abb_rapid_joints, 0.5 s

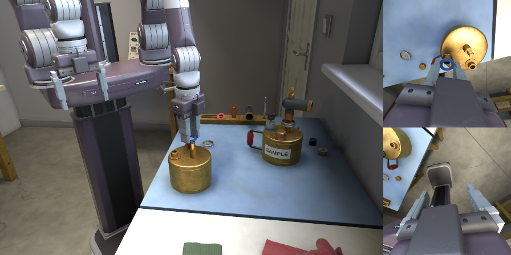R joints -8 -8 19 133 0 35 8, 289 -159 273, 0 0 -100, 0 -100 0, 94. L joints -17 33 20 105 0 22 31, 411 84 131, -1 0 -100, 24 -97 0, 35. Torso joints 788. Base. Camera 997 -320 486, -74 52 -42, 59 80 -5
T_ROB_R: MoveAbsJ [-7.6,-8.0,19.5,133.1,0.1,35.1,7.6], vmax, fine, tool0;
T_ROB_R: g_MoveTo 94.0;
T_ROB_L: MoveAbsJ [-16.7,32.7,20.3,104.9,0.0,22.4,30.8], vmax, fine, tool0;
T_ROB_L: g_MoveTo 35.1;
Set_torso [788.1];
Set_base [0.0,0.0,0.0];

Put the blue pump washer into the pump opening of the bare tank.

T_ROB_L: MoveAbsJ [-16.5,33.4,20.2,104.1,0.0,22.7,30.2], vmax, fine, tool0;
T_ROB_L: g_MoveTo 25.2;
Set_base [-0.1,0.0,0.0];
